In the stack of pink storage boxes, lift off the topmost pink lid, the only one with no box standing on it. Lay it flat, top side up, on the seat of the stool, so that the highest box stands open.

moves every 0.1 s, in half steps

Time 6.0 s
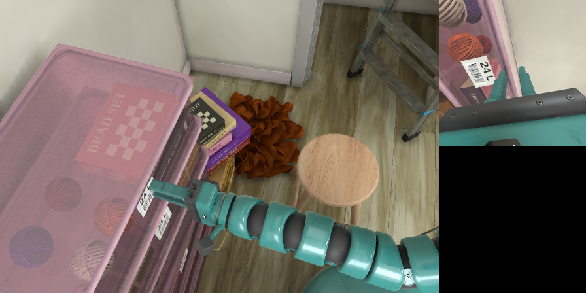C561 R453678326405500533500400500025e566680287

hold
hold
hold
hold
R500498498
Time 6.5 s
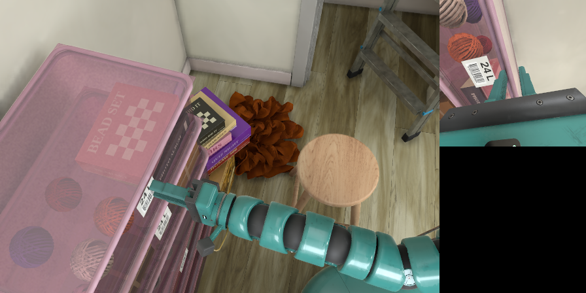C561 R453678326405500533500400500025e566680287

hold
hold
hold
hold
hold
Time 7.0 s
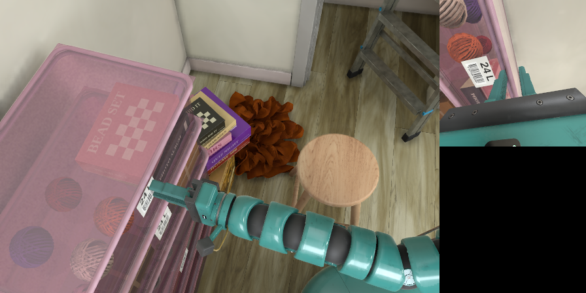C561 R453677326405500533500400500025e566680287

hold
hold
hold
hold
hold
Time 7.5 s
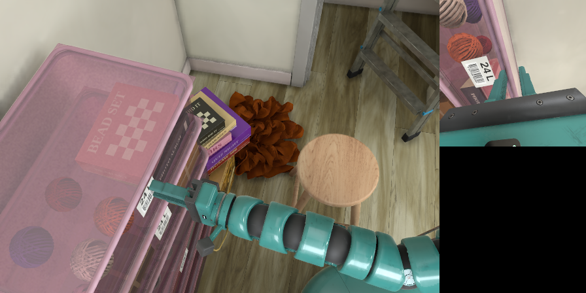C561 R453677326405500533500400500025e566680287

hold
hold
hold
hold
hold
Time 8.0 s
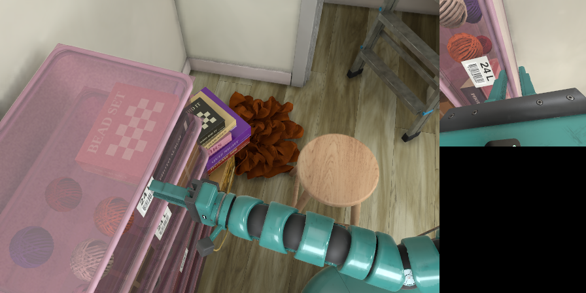C561 R453677326405500533500400500025e566680287

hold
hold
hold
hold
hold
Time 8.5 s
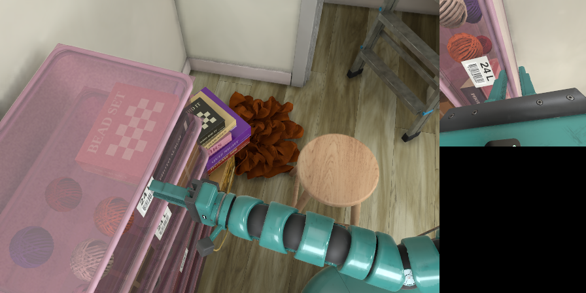C561 R453677326405500533500400500025e566680287

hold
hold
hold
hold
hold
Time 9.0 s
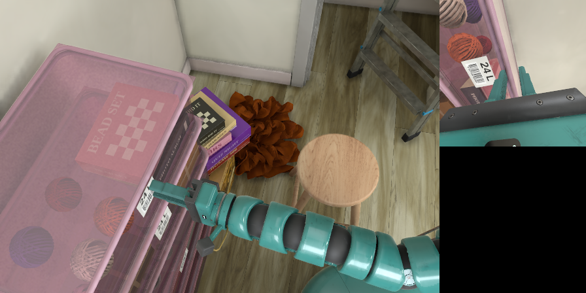C561 R453677326405500533500400500025e566680287

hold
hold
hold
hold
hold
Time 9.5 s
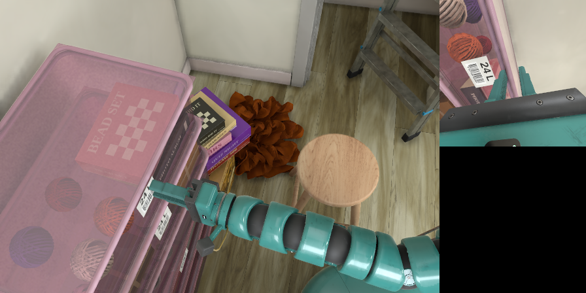C561 R453677326405500533500400500025e566680287

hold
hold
R488506501
R476510507
R472508509500502500500
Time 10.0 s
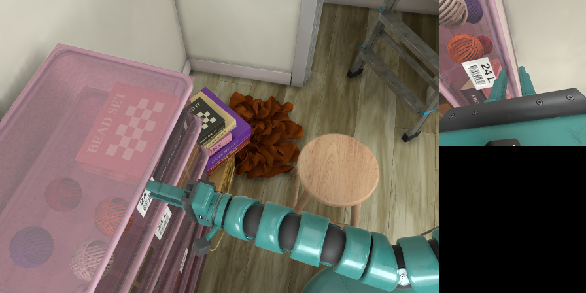C561 R450679326405500533500400500025e563681287

R478500507
R484498503
R488498501
hold
R498496500
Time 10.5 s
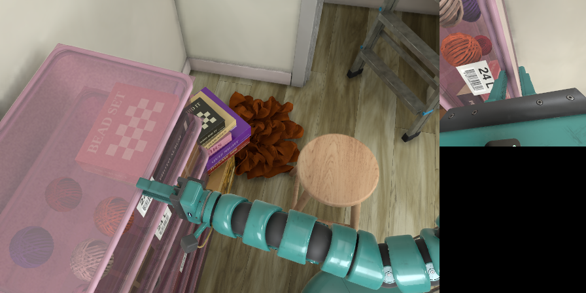C561 R445679328406500534500400500025e558680288

R500496498500500500476
hold
hold
hold
hold
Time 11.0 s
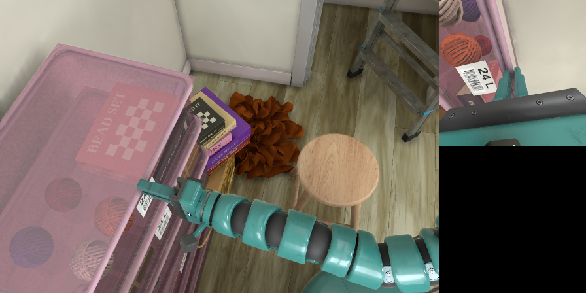C561 R445679328406500534500400500009e558680288

hold
R504498496
R520498491
R537498486
R541498484
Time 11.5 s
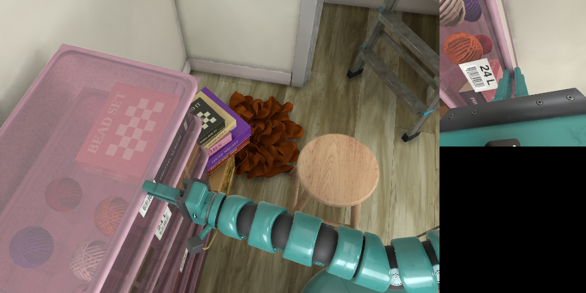C561 R449679327406500534500400500009e562679286

R535500484500498500515
R520500491
hold
R500498498
hold
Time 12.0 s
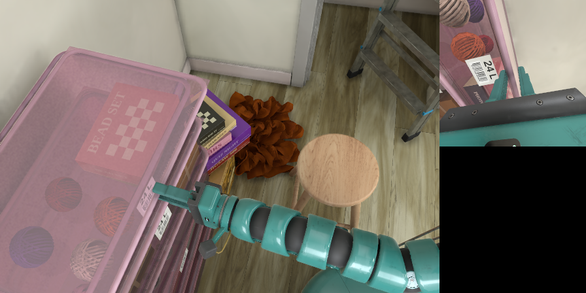C561 R454679325406500533500400500024e567679285

hold
R498500500
R482500505
R465498510
R461498512
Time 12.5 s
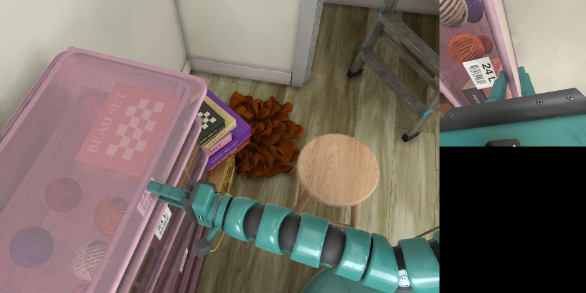C561 R450679327406500533500400500024e563680287

R469500510
R484500503
hold
hold
R502498498500500500476
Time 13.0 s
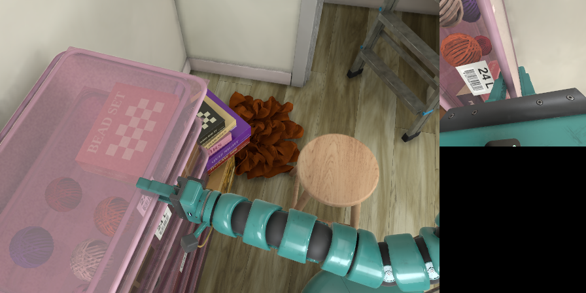C561 R445679328406500533500400500024e559681288

hold
hold
hold
hold
hold
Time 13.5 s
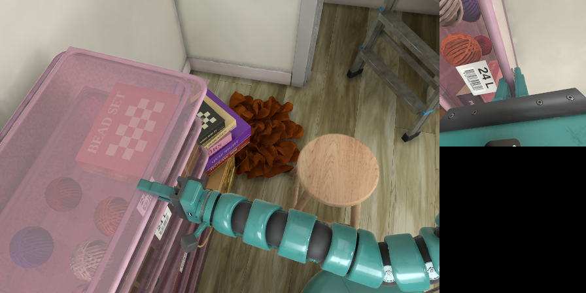C561 R445679328406500533500400500009e559680288

R502490498
R502476496
R506466494
R512458495
R512464497
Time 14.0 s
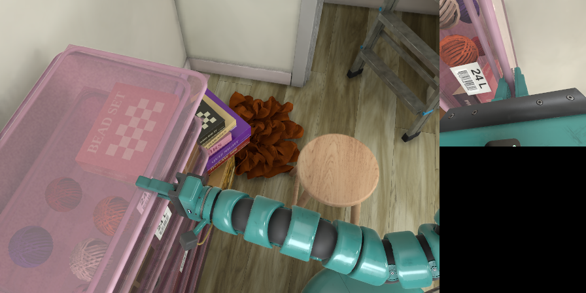C561 R446673328406503533498400501009e560680290

R506480494
R504494498
R502496500502500504500
hold
hold
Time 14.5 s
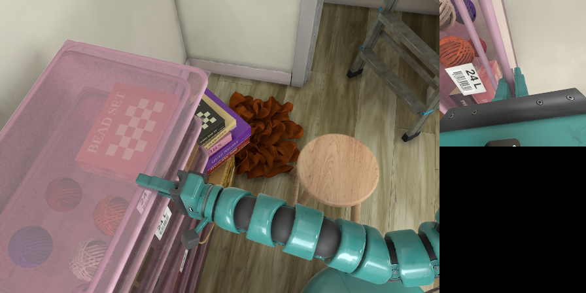C561 R447671327406501533499400501009e560680290

hold
hold
hold
hold
hold
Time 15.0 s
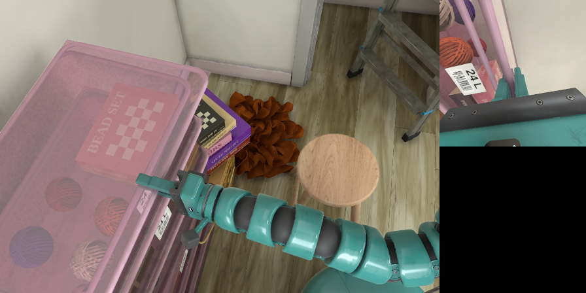C561 R447671327406501533499400501009e560680290

hold
hold
hold
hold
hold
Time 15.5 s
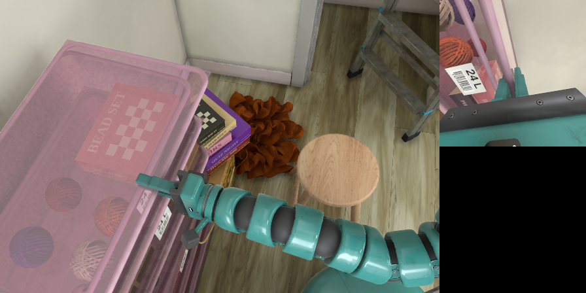C561 R447671327406501533499400501009e560680290

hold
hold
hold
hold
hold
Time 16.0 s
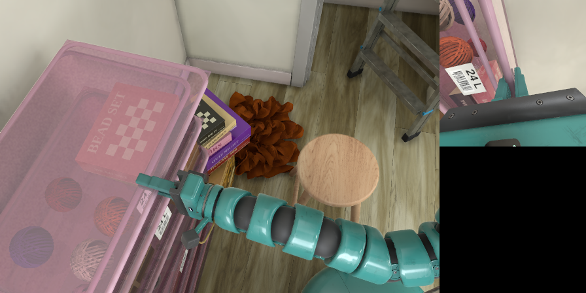C561 R447671327406501533499400501009e560680290

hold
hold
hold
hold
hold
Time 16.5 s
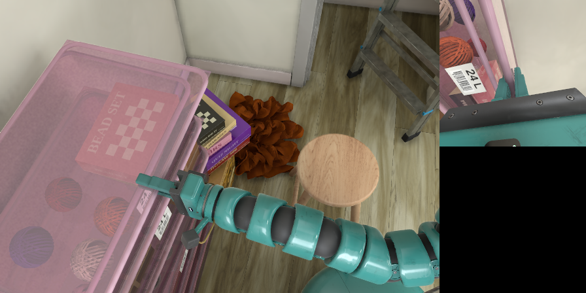C561 R447671327406501533499400501009e560680290

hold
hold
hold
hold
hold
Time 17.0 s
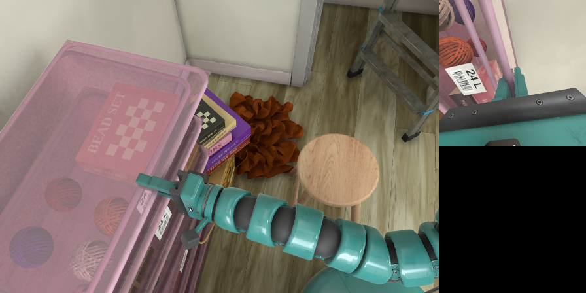C561 R447671327406501533499400501009e560680290

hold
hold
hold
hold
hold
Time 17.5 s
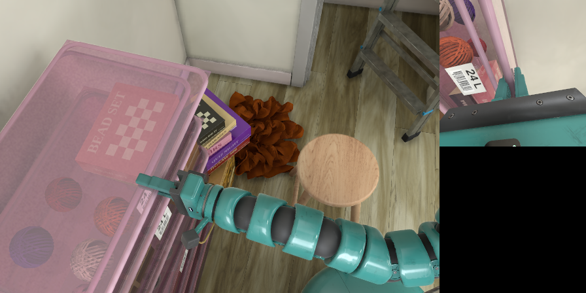C561 R447671327406501533499400501009e560680290

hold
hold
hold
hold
R519498523502506504500
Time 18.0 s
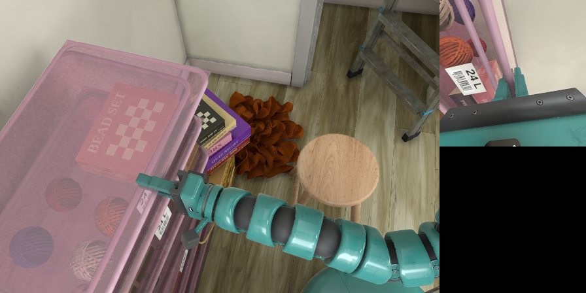C561 R447671327406501533499400501009e560680290

R538498548504514506500
R556498571504520508500
R566496584502522508500
R569496590504524508500
R571500590504526508500
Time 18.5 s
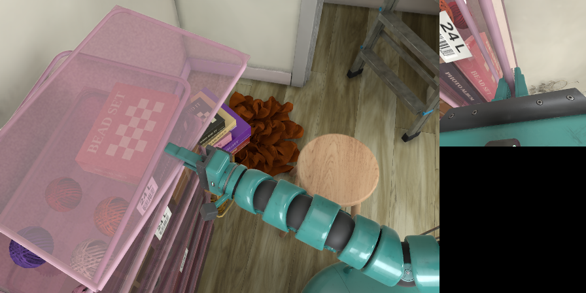C561 R462672347413496550503400499009e566676287

R574498588503526510500
R578500584502524508500
R580502580502526508500e512504507
R582502578503526510500
R588504577503526512500
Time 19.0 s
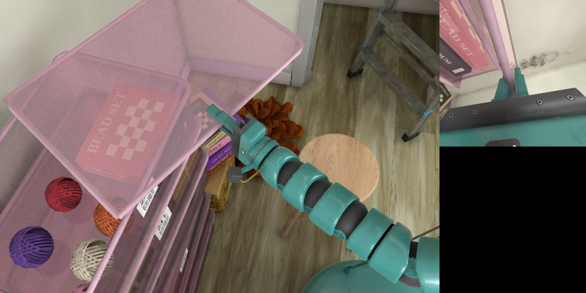C561 R482673370429490569510401496009e568674287

R590506573501526512500e514510507
R595504567501528512500e512512507
R599510563499528512500e510512505
R601514557499528510500e508510502
R604514549501528510500e504510500
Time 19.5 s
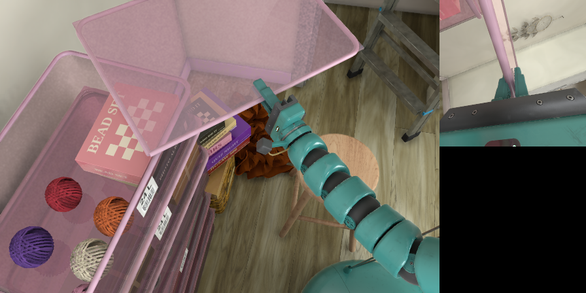C561 R508676389450486586517402494009e571676288

R604518541501528510500e500510498
R606526534502528508500e500508494
R607532522502528506500
R606540509498526502500
R604546495496524500500
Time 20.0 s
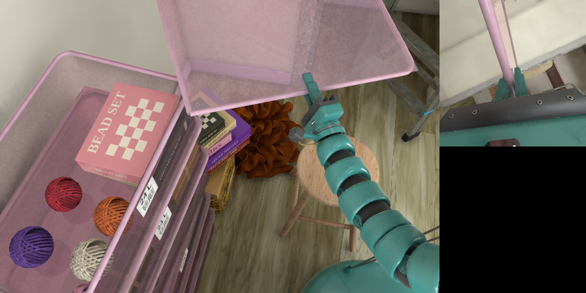C561 R537685397475485596520403490009e571677285

R601550485496524498500
R591558475496524496500
R584566464494522494500
R574572456494522492500
R563580451492520492500
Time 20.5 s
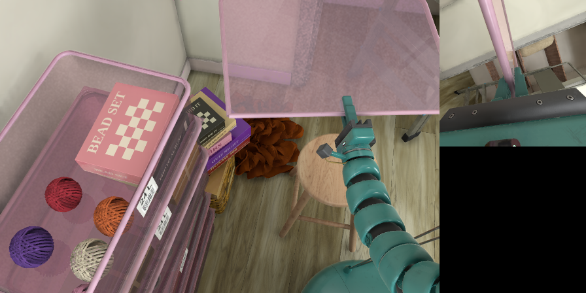C561 R561702390496491600513401492009e570680277

R553584447492518492500
R541588444493516490500
R533590444493516490500
R527588445495514490500
R520576453494512492500
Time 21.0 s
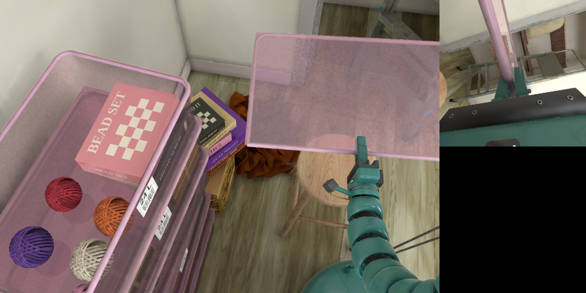C561 R572725375511498599503400498009e566687271

R516556465496508494500
R509530480498504498500
hold
hold
R500496498504500498500
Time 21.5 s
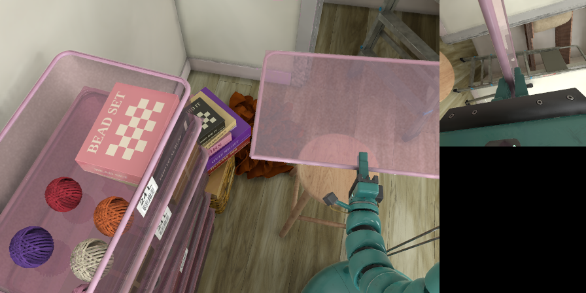C561 R574733370515502599501400502009e566689271

hold
hold
R500498498506500500500
hold
hold
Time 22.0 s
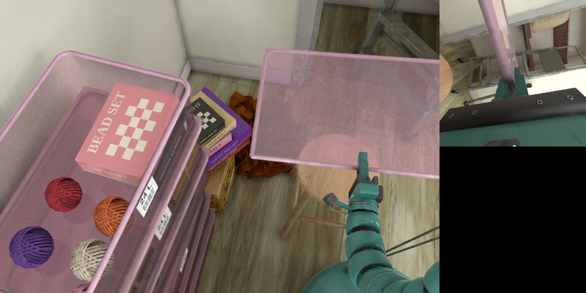C561 R574733370515500599500400500009e566690271

hold
hold
hold
R500498500504500498500
hold
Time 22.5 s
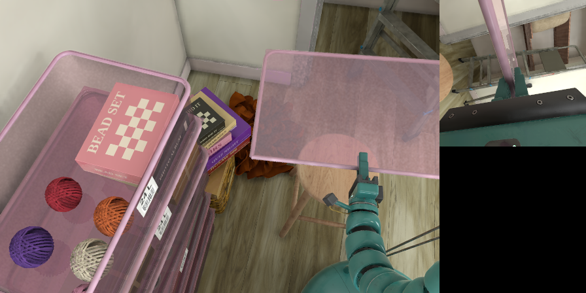C561 R574733370515500599500400500009e566690271

hold
R500498498
R500504498e500504498
R500510498e500512498
R500518498e500520498
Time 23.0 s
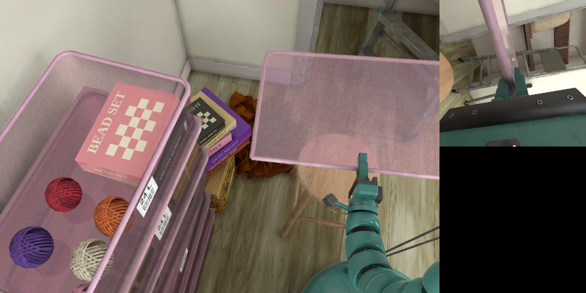C561 R574735370515500599500400500009e566692271

R500524498e502526500
R500532500e502534500
R500538500e502540500
R500544500e502544500
R500548498e502548502
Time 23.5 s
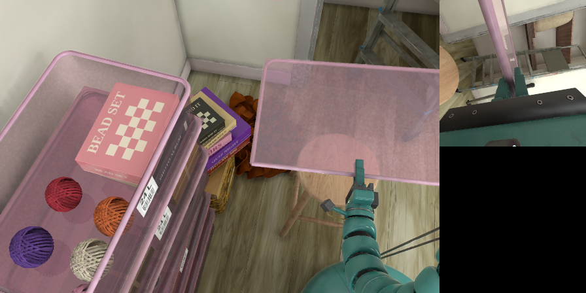C561 R574745370515500599500400500009e566702272

R500552498e502550504
R500546500e502546502
R500542500e502544500
R500542500e502544500
R500542498e502544500
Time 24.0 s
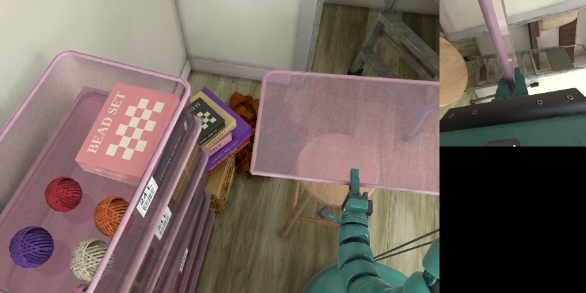C561 R574759370515500599500400500009e566715272

R500540500e502542500
R500540500e502544500
R500542500e502544500
R500544498e502544500
R500540498e500542500
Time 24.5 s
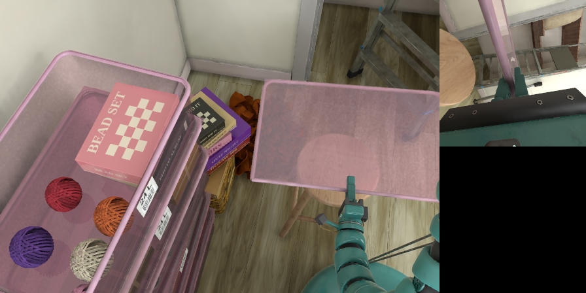C561 R574771370515500599500400500009e566727272

R500536500e500540500
R500538500e502542500
R500544498e502544500
R500542498e502544500
R500540500e502542500
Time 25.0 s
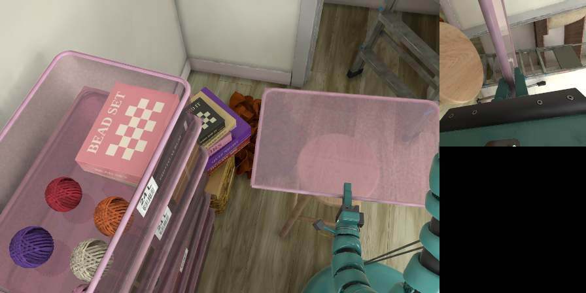C561 R574782370515500599500400500009e566739272

R500542500e502544502
R500540500e502542500
R500538500e500542500
R500540500e500542500
R500542498e502542500
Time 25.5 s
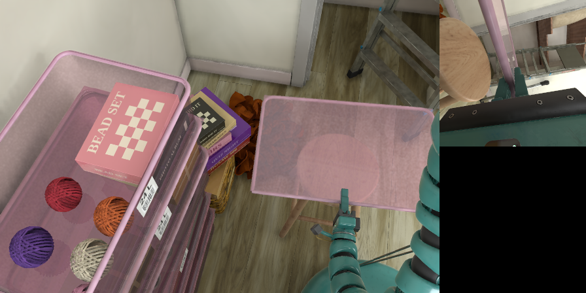C561 R574794370515500599500400500009e566751272

R500540498e502542500
R500538500e502540500
R500540500e502542500
R500540500e502542500
R500542498e502542500
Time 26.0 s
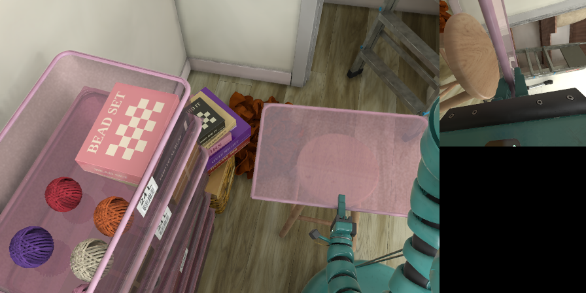C561 R574806370515500599500400500009e566762272

R500538498e502540500
R500536500e500538500
R500538500e500540500
R500538500e500540498
R500532500e500538496
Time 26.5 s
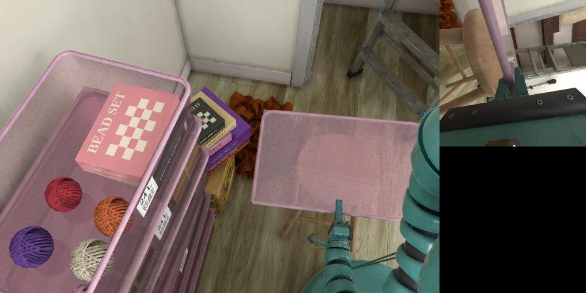C561 R574817370515500599500400500009e566773272

R500524498e500530496
R500518498e500520498
R500512500e502512500
Re502506500
hold
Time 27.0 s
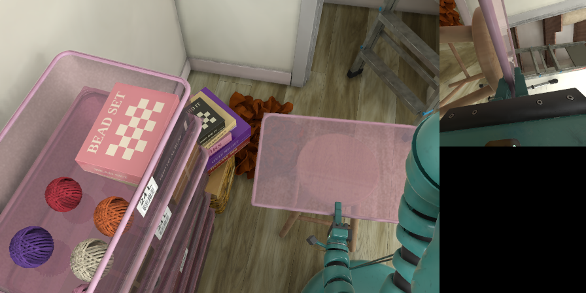C561 R574821370515500599500400500009e566778271

hold
hold
hold
hold
hold
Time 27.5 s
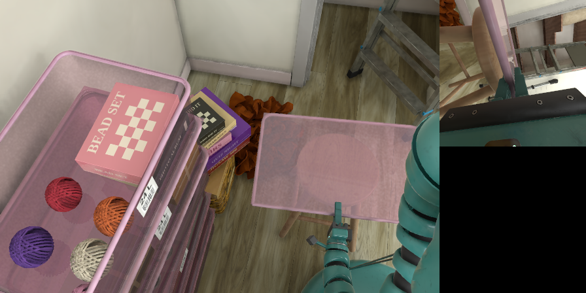C561 R574821370515500599500400500009e566778271

R500498498
hold
hold
hold
hold
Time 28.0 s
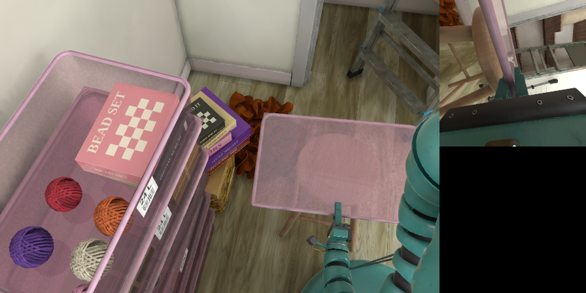C561 R574821370515500599500400500009e566778271

hold
hold
hold
hold
hold
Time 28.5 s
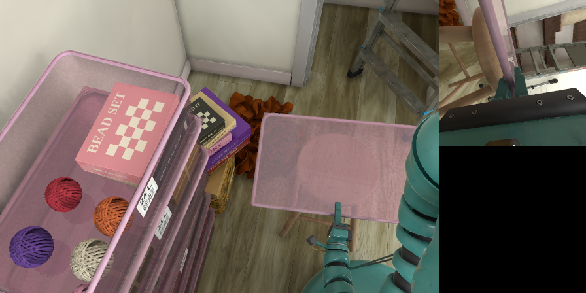C561 R574821370515500599500400500009e566778271

hold
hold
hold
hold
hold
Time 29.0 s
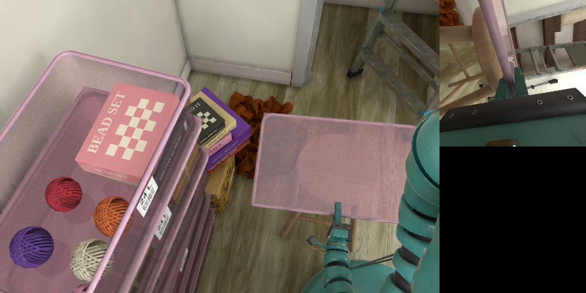C561 R574821370515500599500400500009e566778271

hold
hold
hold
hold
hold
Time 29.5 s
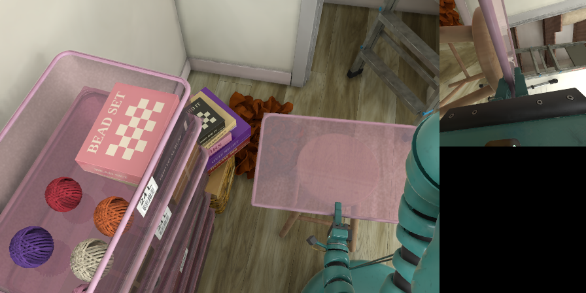C561 R574821370515500599500400500009e566778271

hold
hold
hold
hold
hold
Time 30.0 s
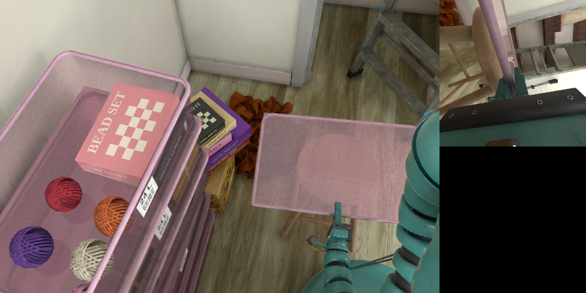C561 R574821370515500599500400500009e566778271

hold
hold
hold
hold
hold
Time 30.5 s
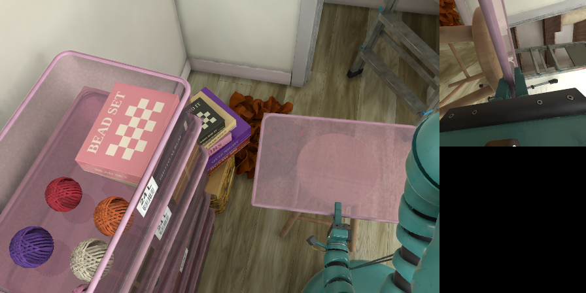C561 R574821370515500599500400500009e566778271

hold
R502512498
R506526496
R508530498
R506520502
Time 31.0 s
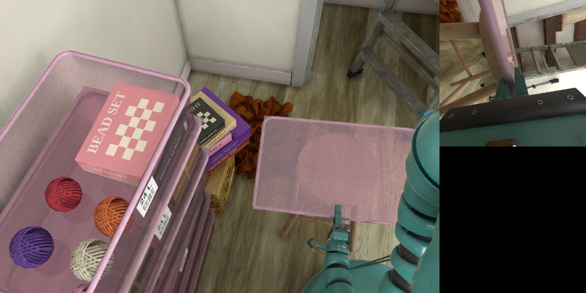C561 R575826369515500599500400500009e567782273

R502516500
R500510498
hold
R500500500
hold
